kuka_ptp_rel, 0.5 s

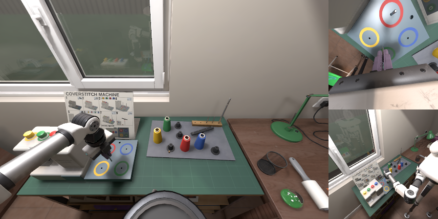R joints -106 103 95 126 81 78 102, 523 265 128, 0 -1 -100, 86 -51 0, 5. Torso joints 620. Base. Head 0 42. Camera 254 0 659, 74 0 -67, 0 -100 0

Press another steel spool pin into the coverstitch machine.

PTP_REL {A1 -4.39, A2 -1.18, A3 1.82, A4 -3.56, A5 1.17, A6 -0.49, A7 7.25}
GRIP(0.0)
